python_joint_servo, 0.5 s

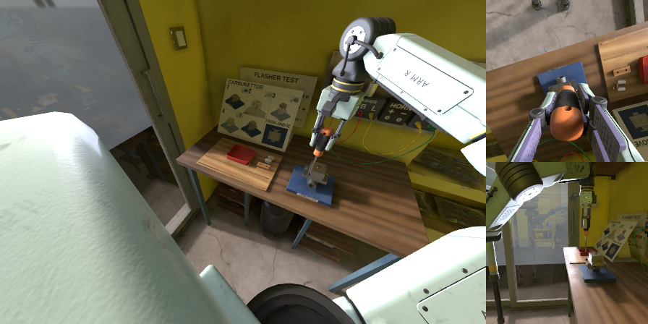R joints 34 114 -71 94 -63 106 -111, 668 153 1060, -2 0 -100, 1 100 0, 30. Torso joints 618. Base. Camera 216 57 1352, 52 50 -69, 69 -73 0
arm.servo_j([0.589, 1.992, -1.242, 1.639, -1.096, 1.848, -1.941])
arm.gripper.move(0.030)
torso.move(0.618)
base.move(0.000, 0.000, 0.000)

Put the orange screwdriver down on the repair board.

arm.servo_j([0.222, 2.069, -1.403, 1.602, -1.110, 1.840, -1.109])
arm.gripper.move(0.022)
